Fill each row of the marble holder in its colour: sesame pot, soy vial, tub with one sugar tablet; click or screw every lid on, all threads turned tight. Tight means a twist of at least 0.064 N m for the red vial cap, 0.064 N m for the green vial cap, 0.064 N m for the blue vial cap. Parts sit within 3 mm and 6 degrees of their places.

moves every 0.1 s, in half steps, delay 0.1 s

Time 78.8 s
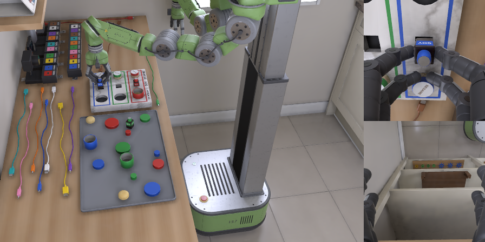C541 R502790766500600500518500402126t518426647i518574647m482574647r482426647e537742699 L418774628500600500402500482020t518518647i518482646m482488644r482511644e493716607

L502512498t500493498i500511497m500503499r500497499
L502514498t500492497i500512496m500504498r500496498
L502510498
L502508498i500511496m500501499r500499499
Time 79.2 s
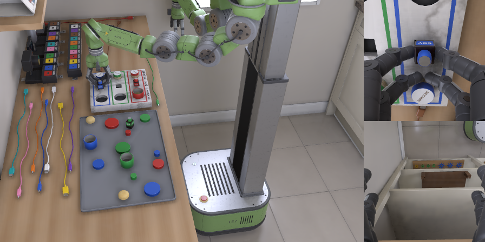C541 R502790766500600500518500402126t518426647i518574647m482574647r482426647e537742699 L418777628500600500402500482019t518517647i518482646m482492643r482507643e493717607

Lt500493498i500510497m500500501r500500501
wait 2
Lt500496499i500505499r500500499
Lt500500499i500501500m500500499r500500499
L504498498t500501500i500499500m500499499r500501499
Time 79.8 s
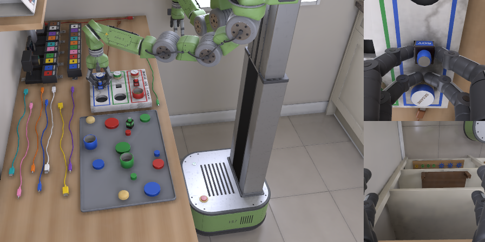C541 R502790766500600500518500402126t518426647i518574647m482574647r482426647e537742699 L418777628500600500402500482021t518518647i518481647m482492643r482507643e493718607

Lt500502499i500499499m500498499r500502500
Lt500502500i500498499m500497500r500503500e496484502
L502498498t500503500i500497500m500496501r500504501
Lt500508500i500492500m500488502r500513502
Lt500511500i500489500m500483503r500518503
